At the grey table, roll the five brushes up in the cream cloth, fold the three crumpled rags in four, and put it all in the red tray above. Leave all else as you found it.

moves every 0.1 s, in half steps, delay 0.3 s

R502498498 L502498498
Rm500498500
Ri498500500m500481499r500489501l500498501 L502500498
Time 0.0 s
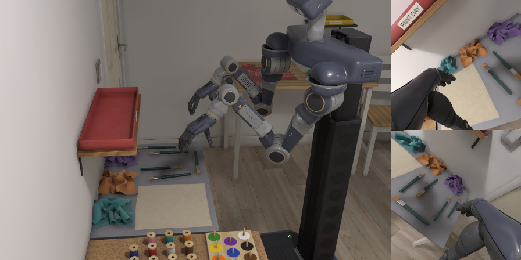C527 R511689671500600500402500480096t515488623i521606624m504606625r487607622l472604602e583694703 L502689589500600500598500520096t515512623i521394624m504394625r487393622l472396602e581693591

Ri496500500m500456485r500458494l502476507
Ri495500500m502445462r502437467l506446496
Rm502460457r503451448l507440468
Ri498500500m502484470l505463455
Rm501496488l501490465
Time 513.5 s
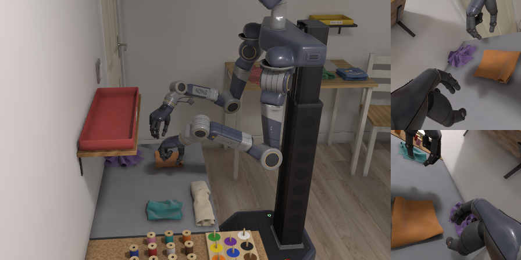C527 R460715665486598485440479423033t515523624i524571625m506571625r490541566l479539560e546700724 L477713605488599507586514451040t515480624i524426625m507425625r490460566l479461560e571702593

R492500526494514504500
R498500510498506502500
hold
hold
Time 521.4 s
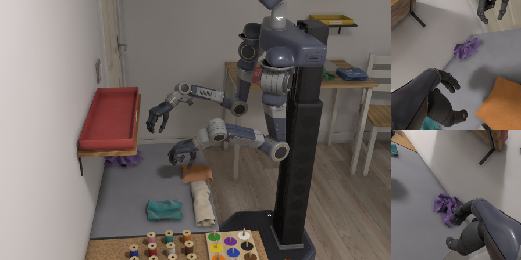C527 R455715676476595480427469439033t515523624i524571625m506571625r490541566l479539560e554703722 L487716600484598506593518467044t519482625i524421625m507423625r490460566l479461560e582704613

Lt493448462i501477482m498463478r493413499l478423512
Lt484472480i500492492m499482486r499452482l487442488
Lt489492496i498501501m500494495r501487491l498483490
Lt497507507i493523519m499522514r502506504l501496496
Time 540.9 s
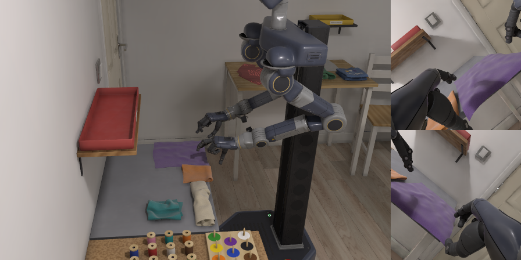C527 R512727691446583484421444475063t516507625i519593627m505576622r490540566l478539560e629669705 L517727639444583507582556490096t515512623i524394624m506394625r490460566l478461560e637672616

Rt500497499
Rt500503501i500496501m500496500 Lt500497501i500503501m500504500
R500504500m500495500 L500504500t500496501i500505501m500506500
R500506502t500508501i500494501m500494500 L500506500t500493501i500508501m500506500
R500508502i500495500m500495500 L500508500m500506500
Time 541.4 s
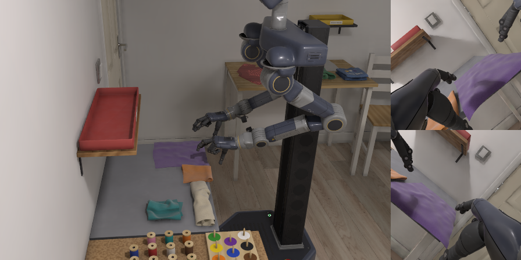C527 R512727691446583484421444475096t515489623i524606624m506606625r490540566l478539560e629669705 L517727639444583507582556490096t515512623i524394624m506394625r490460566l478461560e637672616

R500508500t500504500i500495500m500495500 L500508500t500495500i500504500m500506500
R500508500t500504500i500496500m500495500 L500508500t500495500i500504500m500506500
R500506500t500502500i500499500m500499500 L500508500t500495500i500504500m500505500
R500506502t500509501i500497501m500496501r500500498l501500498 L500506500t500495500i500504500m500505500
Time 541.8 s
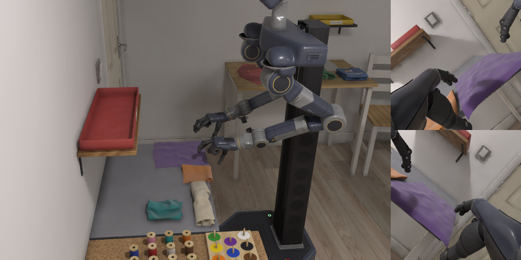C527 R512729692446583484421444475088t515496625i523598626m506599625r490540566l478539560e629669704 L517729639444583507582556490088t515505624i524403626m506401625r490460566l478461560e637672616

R500508502t500504500i500496500m500495500r500500499l501500500 L500506500t500495500i500504500m500505500
R500508500t500503500r500500501 L502508502t500495500i500504500m500505500
R500508500t500504499i500491499m500495499r500500501 L502508502t500495500i500504500m500505500
R500506500t500502499i500497499m500495500 L500508500t500495500i500504500m500505500
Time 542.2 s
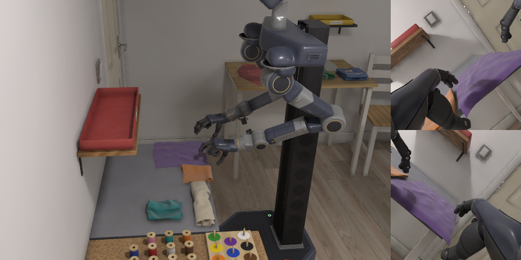C527 R512730692446583484421444475077t515502625i523594626m506594626r490540565l479539559e628670703 L517730639444583507582556490075t515498624i524408626m506409625r490460566l478461560e636673615

R502506500t500505500i500496500m500495501 L500508500t500495500i500504500m500505500
R502508500t500505500i500495500m500495500 L500506500t500495500i500504500m500505500
R500510502t500505500m500495500 L500508500t500496500i500504500m500505500
R500514502t500504500i500495500m500495500 L500514500t500496500i500504500
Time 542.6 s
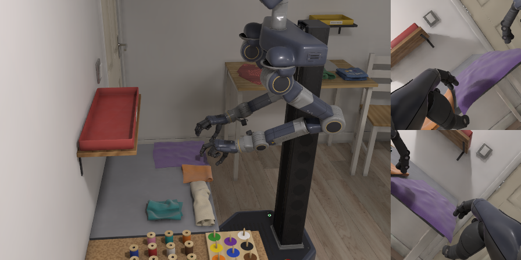C527 R512732692446583484421444475066t515506624i523586625m506588625r490540566l479539560e628670702 L517732639444583507582556490065t515493624i524413626m506415625r490460566l478461560e636674615

R500520500t500504500i500495500m500495500 L500520500t500496500i500505500m500503500
R500522498t500504500m500496500e492512500 L500522500t500496500i500505500
R498522500t500504500i500497500m500497500e494512508 L500524500i500501500r500500499
R492516500t500504500i500498500m500498500l500500499e492514510 L492516498t500491499i499504499m500505499r500500498l501499498
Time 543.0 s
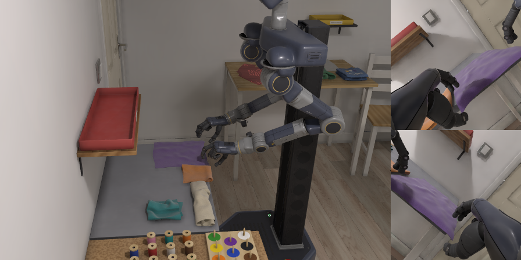C527 R513734692446583484421444475055t515511624i523581625m506582625r490540566l479539560e627671701 L517734639444583507582556490054t515488624i524418626m506420625r490460566l478461560e635675614

R482506498t500501500m500498500 L482506498t500499500i500501500m500501500r500500499l501500500
R478502498t500503500i500498500m500498500 L478500498t500495500i500505500m500503500l500500499
R480500498t500508499i500495500m500495499r500501498l500501498 L478500498t499500500i500502500r500500501l500500501
R488498500t500501500i501500500m500499500r500501500l500500501 L488500500t500496500
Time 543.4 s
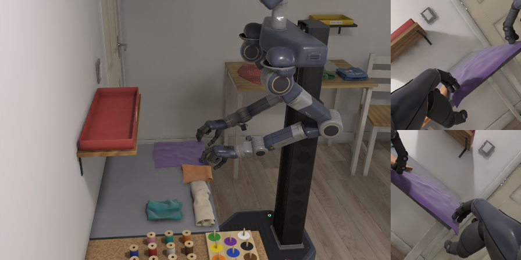C527 R511739692446583484421444475045t515517624i523577625m506577625r490540566l479539560e625675702 L516739639444583507582556490042t515481624i523423625m506424625r490460565l479461559e632678614

R498498500t500506499i500497499m500496499r500500499l501500500 L498498500t500499500i500502500m500501500
R502498500t500500501i500498500m500498500r500500501l500500501 Lt500496500i500503500m500502500
R504498500t500504500 L504498500t501488498i500507499m500506499r500500497l500500498
R502498500t500500501m500499501r500500501 Lt501480495i499510498m500510498
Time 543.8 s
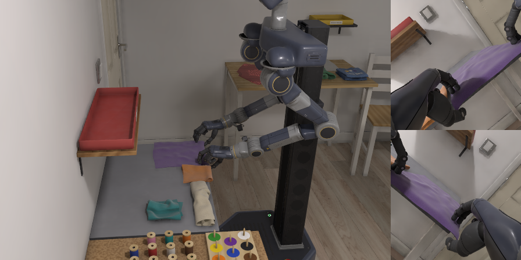C527 R508739692447583484421444475037t515521624i524574625m506574625r490541565l479539558e623677704 L513739639444583507582556490038t515479624i523426625m506426625r490460566l479461559e631680614

R502498500t500503499i500499500m500499500 L502496500t501481495i499510498m500510498r500500497l501500497
R502498500t500509498i500496499m500496499r500500498l501500498 L502496500t501487496i499508499m500508498r500500497
R502496500t500504500i500496500m500495500r500499500l501500500 Lt501493498i500506499m500506498r500500497l501499498
R502496500r500500501 L504498500i500505499m500505499r500500497l501499498
